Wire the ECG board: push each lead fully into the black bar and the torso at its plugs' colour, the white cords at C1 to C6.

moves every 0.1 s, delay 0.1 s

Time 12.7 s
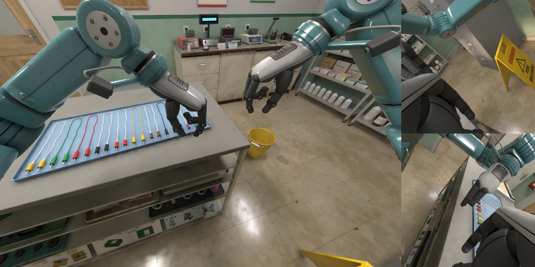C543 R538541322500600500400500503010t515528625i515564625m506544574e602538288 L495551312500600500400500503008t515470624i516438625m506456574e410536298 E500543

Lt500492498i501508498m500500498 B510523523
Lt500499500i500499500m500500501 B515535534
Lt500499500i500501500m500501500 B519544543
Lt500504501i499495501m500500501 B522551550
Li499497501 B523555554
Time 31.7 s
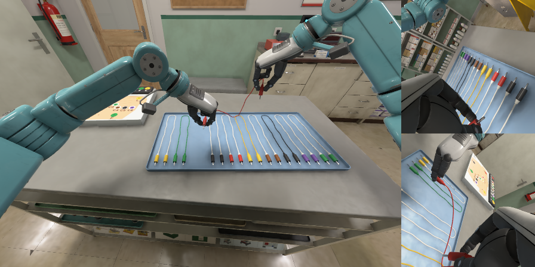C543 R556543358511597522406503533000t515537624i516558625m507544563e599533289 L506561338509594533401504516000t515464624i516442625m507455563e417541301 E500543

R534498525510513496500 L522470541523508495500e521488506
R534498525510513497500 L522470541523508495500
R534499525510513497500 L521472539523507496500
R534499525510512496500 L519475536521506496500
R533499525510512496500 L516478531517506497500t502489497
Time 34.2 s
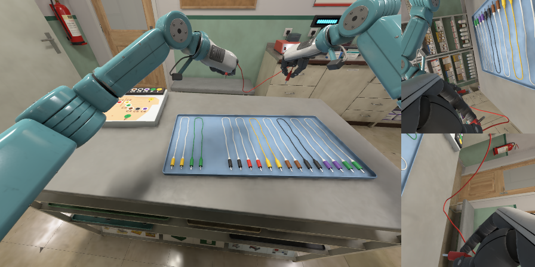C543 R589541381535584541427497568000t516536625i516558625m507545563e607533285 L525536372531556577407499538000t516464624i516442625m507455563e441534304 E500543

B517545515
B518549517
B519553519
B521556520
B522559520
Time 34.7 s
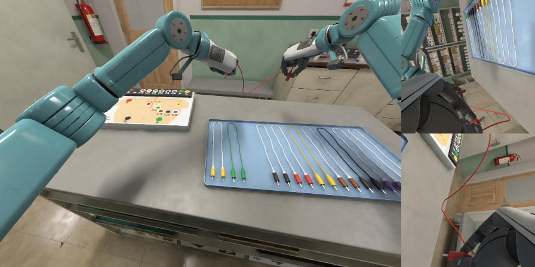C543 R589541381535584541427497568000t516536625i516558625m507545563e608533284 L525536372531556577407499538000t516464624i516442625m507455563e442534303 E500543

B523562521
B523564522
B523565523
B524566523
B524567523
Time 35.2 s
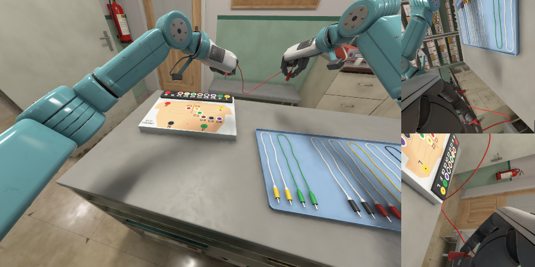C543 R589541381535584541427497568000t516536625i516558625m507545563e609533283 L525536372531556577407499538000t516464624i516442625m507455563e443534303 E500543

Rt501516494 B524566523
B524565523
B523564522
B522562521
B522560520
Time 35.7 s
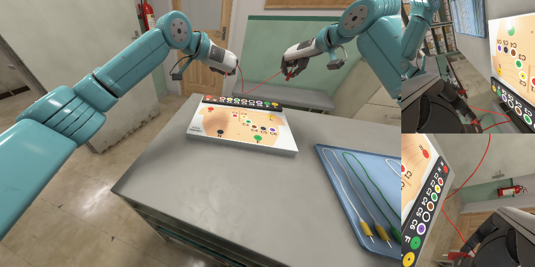C543 R589541381535584541427497568000t516537624i516558625m507545563e605533286 L525536372531556577407499538000t516464624i516442625m507455563e439534304 E500543

B521557520
B519553519
B518549517
B517544515
B515540514
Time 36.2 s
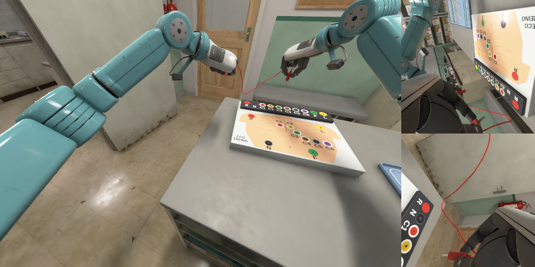C543 R589541381535584541427497568000t516537624i516558625m507545563e608533284 L525536372531556577407499538000t516464624i516442625m507455563e442534303 E500543

B513535512
B511530510
R501500499 B509524508
B507518507
B505512505
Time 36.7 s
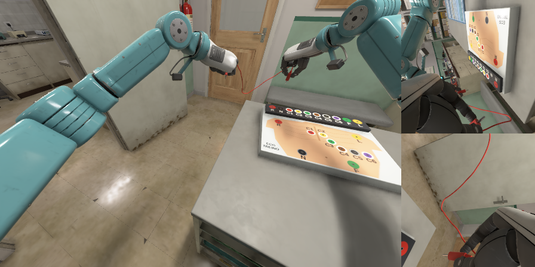C543 R589541381535584541427497568000t516537624i516558625m507545563e605533286 L525536372531556577407500538000t516464624i516442625m507455563e439534304 E500543

B503507502
hold
hold
hold
hold
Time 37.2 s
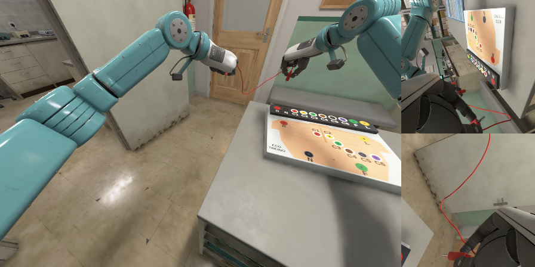C543 R589541381535584541427497568000t516537624i516558625m507545563e605533286 L525536372531556577407499538000t516464624i516442625m507455563e439534304 E500543

hold
hold
hold
hold
Lt503489497i501510497
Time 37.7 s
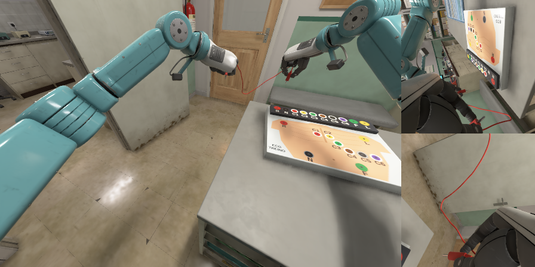C543 R589541381535584541427497568000t516537624i516558625m507545563e605534286 L525536372531556577407499538000t516464624i516442625m507455563e439534304 E500543

R501501500 L501501500
R503508500 L506505500
R505516500499500501500 L512510500
R509525501 L519516500
R510533501498499501500 L523520499t500490496i502511496
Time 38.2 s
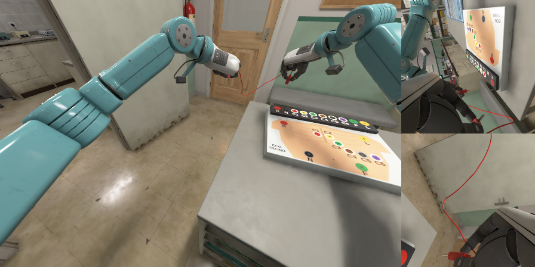C543 R590546381534585541427497568000t516537624i516558625m507545563e606535285 L529539372531556577407499538000t517463625i516442626m507455563e440535304 E500543

R508539502 L522521499500499499500
R505540502 L520518499
R501535502 L515512500
R499527502 L509508500
R498518502 L504504499
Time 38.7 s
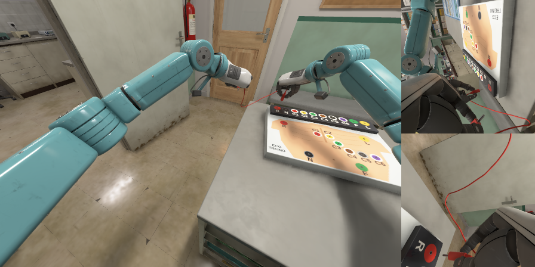C543 R593565382534585540427497568000t516537624i516558625m507545563e608545282 L539548371531556577407500537000t517464624i516442625m507455563e448539304 E500543

R498510501
hold
hold
R500500500
hold
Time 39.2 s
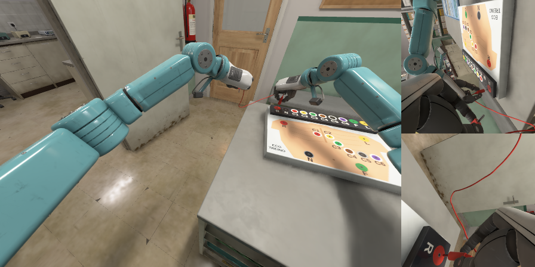C543 R593569383534585540427497568000t516537624i516558625m507545563e608547282 L539549371531556577407500537000t517464624i516442625m507455563e449540303 E500543

Lt499489497
hold
hold
hold
hold
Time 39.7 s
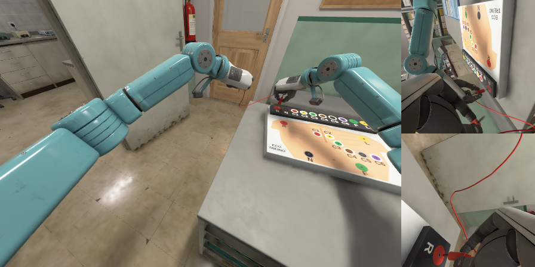C543 R593569383534585540427497568000t516537624i516558625m507545563e608547282 L539549371531556577407500537000t515464624i516442625m507455563e449540303 E500543

hold
hold
hold
hold
hold
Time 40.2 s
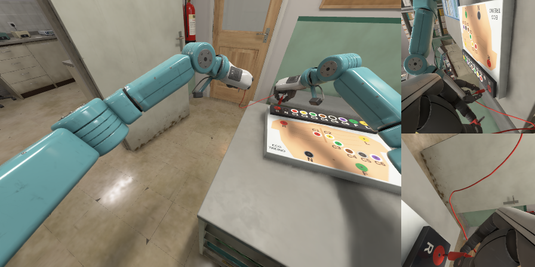C543 R593569383534585540427497568000t516537624i516558625m507545563e608547282 L539549371531556577407500537000t515464624i516442625m507455563e449540303 E500543

hold
hold
R500501500
R499503499501500498500
R499505499
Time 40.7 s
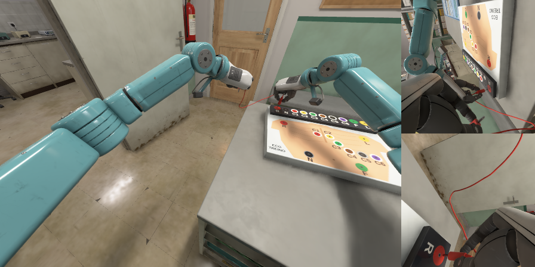C543 R593569383534585540427497568000t516537624i516558625m507545563e608547282 L539549371531556577407500537000t515464624i516442625m507455563e449540303 E500543

R499506499501500499500
R500506500
R501506500
R501506499
R500508499
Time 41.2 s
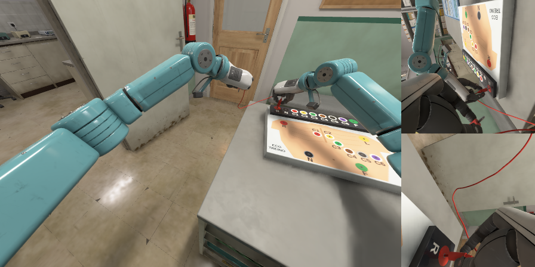C543 R592571382535584541426498568000t515537624i516558625m507545563e609549281 L539549371531556577407500537000t515464624i516442625m507455563e449540304 E500543

R501508500
hold
R501504500
hold
hold
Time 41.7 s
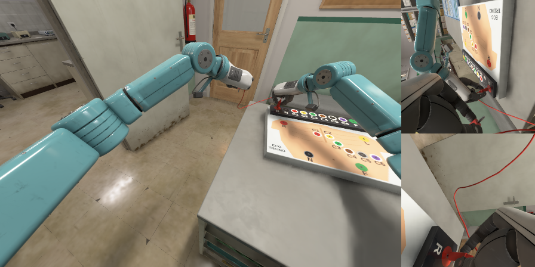C543 R592573382535584542426497568000t515537624i516558625m507545563e609550281 L539549371531556577407500537000t515464624i516442625m507455563e449540304 E500543

hold
hold
hold
hold
hold
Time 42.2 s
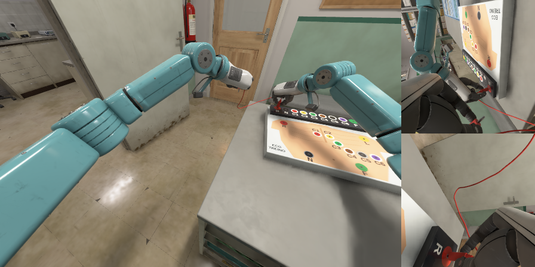C543 R592573382535584542426497568000t515537624i516558625m507545563e609550281 L539549371531556577407500537000t515464624i516442625m507455563e449540304 E500543

R500502500t502512496i502487496
R500500501498500500500t501505499i501495499
R501496502493500504500t500499500i500501500
R502493503488500508500t500499500
R502491504486500510500t500498500i500501500
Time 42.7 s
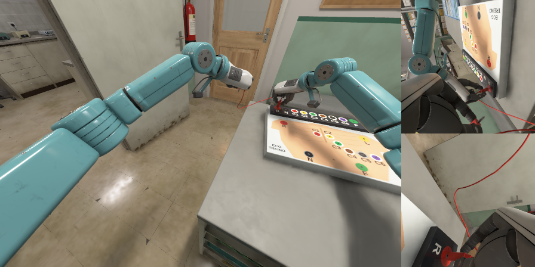C543 R592572382532588536427499568002t515535625i516560626m507545563e608548282 L539549371531556577407500537000t515464625i516442625m507455563e449540303 E500543

R501491503486500510500t500498500i500502500
R500494501491500506500
Rt500498500m500500502
Rm500500504
Rt501504500i500497500m500499511
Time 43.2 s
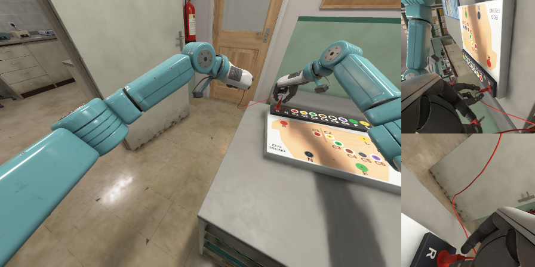C543 R592569383521595521426501568006t515533625i516562626m507545564e598540290 L539549371531556577407500537000t515464624i516442625m507455563e449540303 E500543

Rt500506500i500494500
Rt500506500
Rt500506500i501494500
Rt500502499i500497499
Rt501505498i501494498m500500499
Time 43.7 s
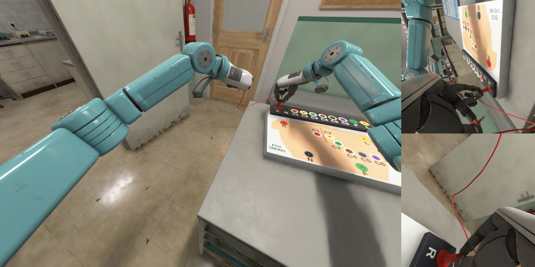C543 R592569383521595521427501568000t515538625i516557626m507544574e598540290 L539549371531556577407500537000t515464625i516442625m507455563e449540304 E500543

R500501500t501509496i501490496m500500497
Rt501511496i502489496
Rm500500497
R500503500m500500497
R500505499m500500497
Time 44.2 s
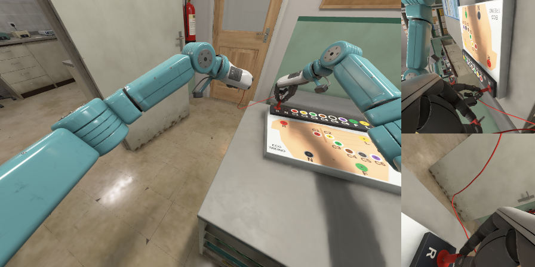C543 R592569383521595521427501568000t515538624i516556625m507544571e598540290 L539549371531556577407500537000t515464624i516442625m507455563e449540303 E500543

R501508499m500500497
R502512499
R502514499m500500497
R502515498
R502515499t502507498i501493498m500500497
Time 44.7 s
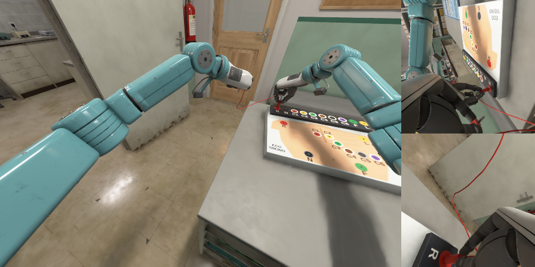C543 R592571383521595523426500568000t514538624i516556625m507544567e600542290 L539549371531556577407500537000t515464625i516442625m507455563e449540304 E500543

R502512500m500500499
hold
Rt502507498m500500502
hold
hold
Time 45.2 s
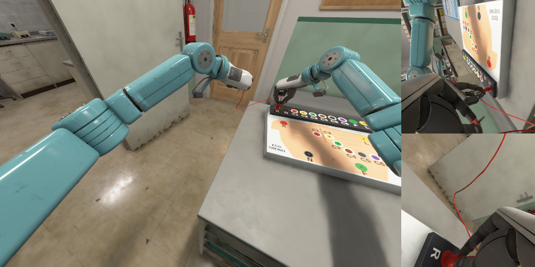C543 R592572383521595523426500568000t513538624i516556625m507544566e600543289 L539549371531556577407500537000t515464625i516442625m507455563e449540304 E500543

hold
hold
R502509500
R501505500t502505499i501495499
R500502500t500502500i500498500
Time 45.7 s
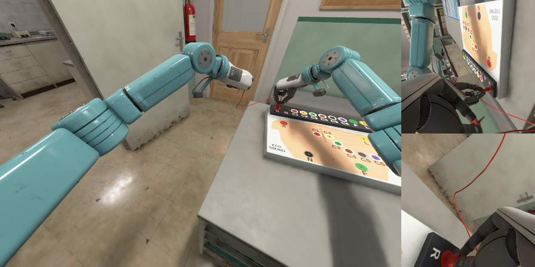C543 R592571383521595523426500568000t513538624i516556626m507544566e600542289 L539549371531556577407500537000t515464625i516442625m507455563e449540304 E500543

R500499500t500499500i500501500 Lt502489496
R500496500
R499493499t500498499i500502499
R498489499t500498500i500502500
R498485498t500494500i499506500m500500501
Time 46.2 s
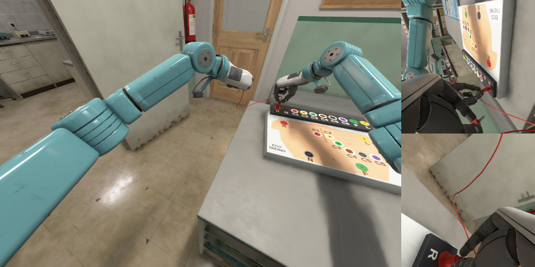C543 R592570382521595521427501568000t513537624i516557625m507544567e599541289 L539549371531556577407500537000t516464624i516442625m507455563e449540303 E500543

R499478496t501493500i499507500m500500502
R500468494m499501503e503482498
R504457490m499501503 L500500500
R506449486t501499500m500500502
R497449481499497501500m500500502
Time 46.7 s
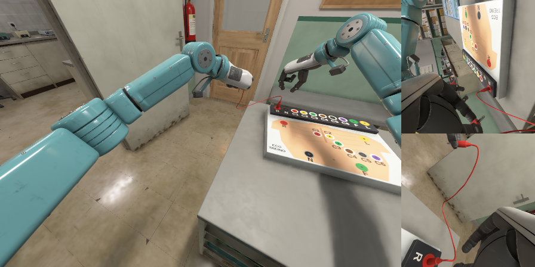C543 R592552379521595522427501568011t514529624i515564625m506545570e600533289 L539549371531556577407500537000t516464624i516442625m507455563e449540303 E500543

R482454478498494501500m500500502
R464468476496491502500
R449484476495488502500m500500502 L499500499
R442495477494487502500 L494500495500498500500
R440499478494486502500m500499501e488502507 L487500489501496500500
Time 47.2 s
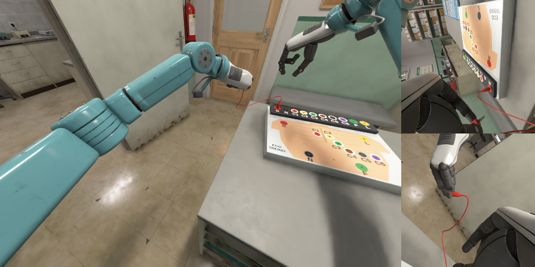C543 R575535367516597520417502556011t515529624i515565625m506545573e599526289 L539549370531556577407500537000t516464624i516442625m507455563e448540304 E500543

R439500479494486502500m500499501e484501508 L479500480501494500500
R440500479494487503500e481502509 L474501474501493500500
R440501478494487503500e478503510 L471501472501492500500
R440501478495486503500m500500501e476500511 L471502472501492500500
R440500479495486503500e472500511 L471501472501492500500
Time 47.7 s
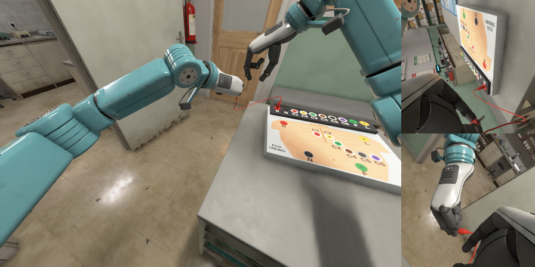C543 R543535356508599512406503534010t515529624i515565625m506544574e591527294 L526549359521554582403500525000t516464624i516442625m507455563e432542304 E500543

R441499479495487502500 L471500472501492500500
R443499479495487502500 L471500472501491500500
R446499480495488502500 L471500473502491500500
R454500484496490502500 L473500475501492500500
R464501488497492502500 L477500477501493500500
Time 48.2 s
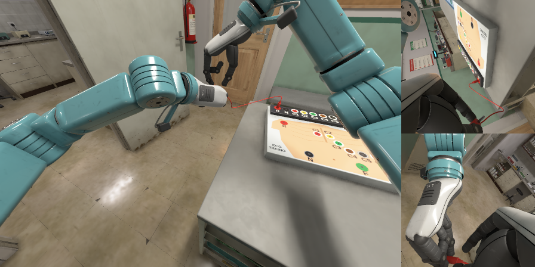C543 R512534345502600505401502511010t515529624i515565625m506544574e574526299 L510548345508551586400500510000t516464624i516442625m507455563e416546300 E500543

R476501491497494502500 L483500483501495500500e487498494
R485500494498496501500 L489500489500497501500
R492500497 L495500495500498501500
L499501499
hold
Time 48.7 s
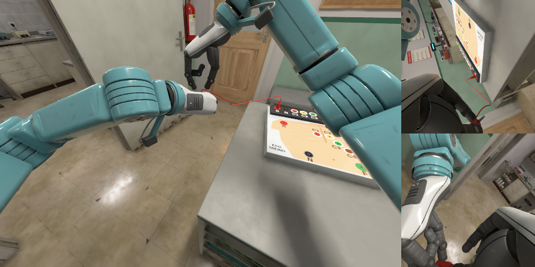C543 R502535342500600502400500503010t515529624i515565625m506544574e565525300 L503549338502550587400500503000t516464624i516442625m507455563e410546298 E500543

Lt500489497
hold
R501503501
R501509501499500500500
R501514501
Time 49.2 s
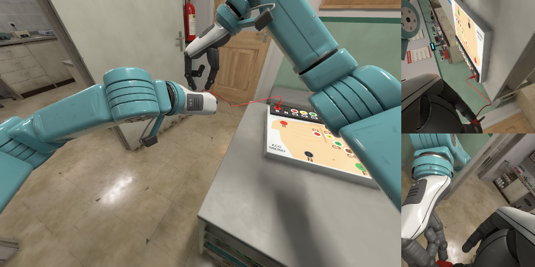C543 R503535342500600502400500503010t515529624i515565625m506544574e565526300 L502549339502550587400499503000t515464625i516442625m507455563e410546298 E500543

R501518501499500500500
R501518501499500501500
R501515501499500501500
R500510500499500500500
R500506500
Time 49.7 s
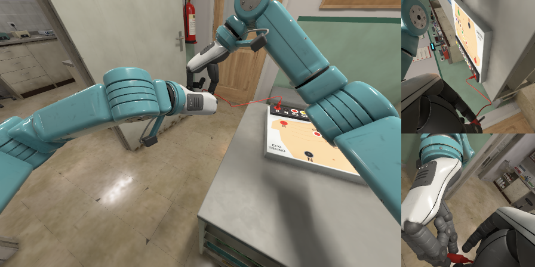C543 R503543343499600500400499503010t515529624i515565625m506544574e567532300 L503549339502550587400499503000t515464625i516442625m507455563e410546298 E500543

R500504500
R500502500
hold
hold
Rt500504500i500495500
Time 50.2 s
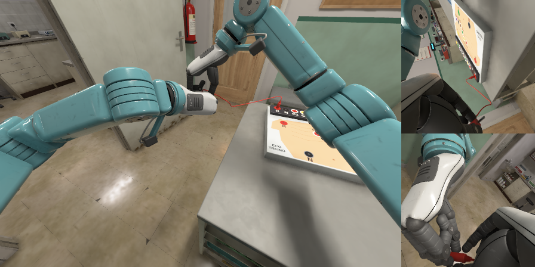C543 R503545343500600499400500503010t515529624i515565625m506544574e568533300 L503549339502550587400499503000t515464625i516442625m507455563e410546298 E500543

hold
Ri500495500
Rt500503500i500495500
Rt500503500i500495500
Rt500503500
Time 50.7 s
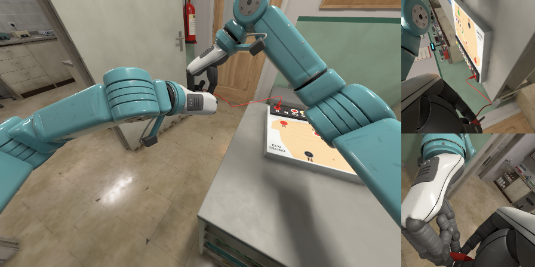C543 R503545343500600499400500503003t515533624i516559626m506544574e568533300 L503549339502550587400499503000t515464625i516442625m507455563e410546298 E500543

Rt501502500i501496499
Rt501508497i502490496m500500497
Rt502513495i503485494
Rt501515495i502485494m500500497
Rt501512496i502487495m500500497
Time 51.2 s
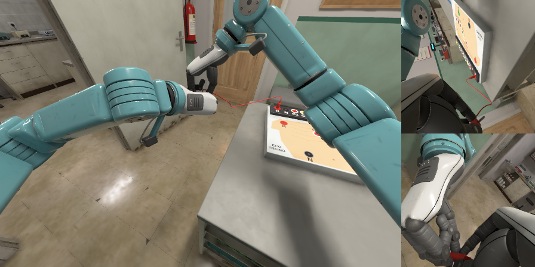C543 R503545343500600499400500503001t515534624i516557625m506544572e568533300 L503549339502550587400499503000t515463624i516442626m507455563e410546298 E500543

Rt500507498i501492497m500500497
Rt500506499i501494498m500500497
Rm500500497
Ri501493498m500500497
Rm500500497 Lt501492497i501508497
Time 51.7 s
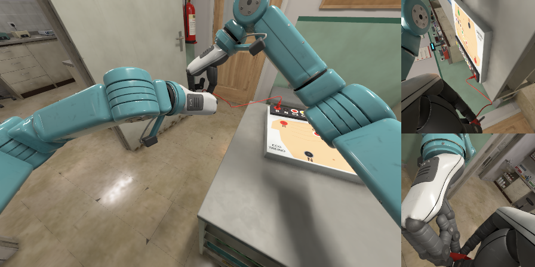C543 R503545343500600499400500503002t515534624i516557625m507544568e568533300 L503549339502550587400499503000t515463624i516442626m507455563e410546298 E500543

Lt500497499i500503499
Rm500501497 Lt500501500i500499500
Lt500501500i500499500
Lt500502500i500498500
Lt500502500i500498500
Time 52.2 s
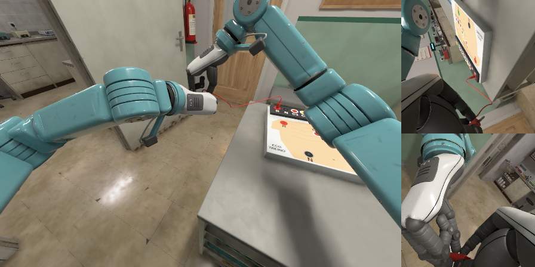C543 R503545343500600499400500503002t515534624i516557626m507545564e568533300 L503549339502550587400499503002t515465625i516440626m507455563e410546298 E500543

Lt500505500i499496500m500500502
hold
Lm500501507
Li500500499m499501504
L500499499i500501500m499501507
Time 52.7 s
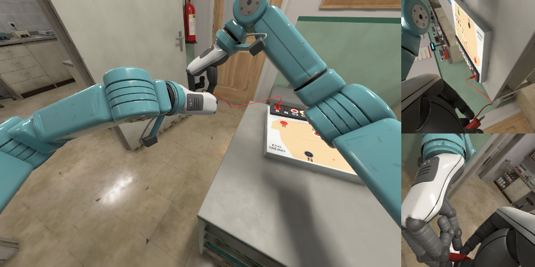C543 R503545343500600499400500503002t515534624i516557626m507545563e568533300 L502549339502550587400499503009t515470625i515436626m507456566e410546298 E500543

L500497495m499500505
L500494490m500500505
L499490483
R501500500 L496488478
R505501501501501500500 L485490481
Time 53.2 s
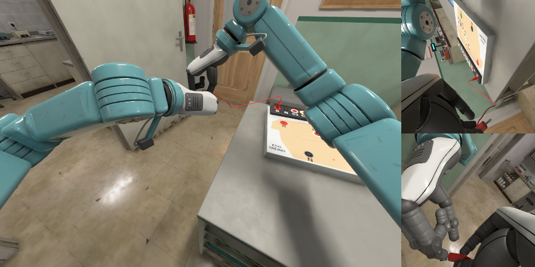C543 R503545343500600499400500503002t515534624i516557626m507545563e568533300 L502546333502550587400499503008t515470624i515436626m506457574e410544298 E500543

R512502502502501500500 L473493489
R522504504504502499500 L471497495
R533505506506504499500e531506495 L478499500
R546507508508505498500e541508491 L497502506499502500500
R555509509510506498500 L515503513499504500500
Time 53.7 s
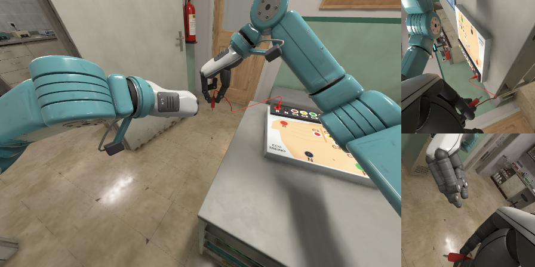C543 R515547345501600507400501507002t515534624i516557626m507545563e576536299 L491543330503550587400500503008t515470624i515437626m506457574e400543293 E500543

R560511511511507498500t501508498 L529505521499506500500
R563511511511507498500t502509497i502491497 L536506526499507500500
R564511511511507498500t502511496i502490496 L543508530498508500500
R564511511511507498500t502512496i502488496 L548508533498509500500
R563511511511507497500t501510497i501490497m500500499 L550508535498510500500
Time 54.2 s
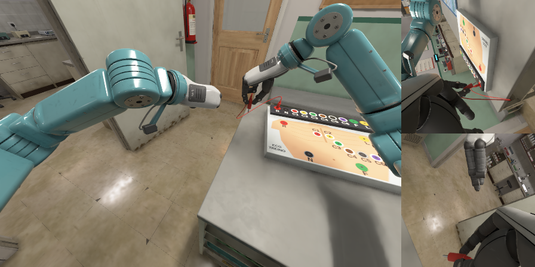C543 R547552350507596527402502520001t515535624i517557625m507545563e600543289 L509546342513553584401500515008t515470624i515437626m506457574e411544298 E500543

R563511511512507497500t501506498i501494498e535507470 L550508535499510500500
R563511511512507498500i501493498e533506469 L548508534499510500500
R563512511511508498500m500500501e528507469 L546508532499509500500
R556518511510507498500e522509472 L539507527499507500500
R546523510509505498500 L531504521500506499500
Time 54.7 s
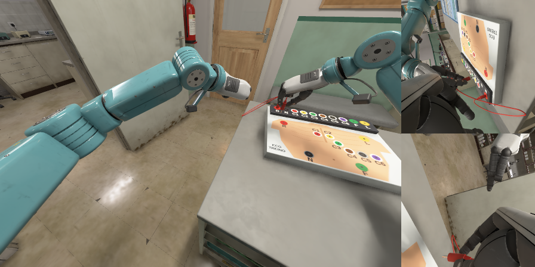C543 R578558355515589543405501532002t515534624i516557626m507545563e617547273 L533550357525556579405500531008t515470624i515437626m506457574e435543304 E500543

R526528507506503498500 L521503515500504499500
R507529505 L513502510500503500500
R498522503 L506501505
R498513501
R499506500
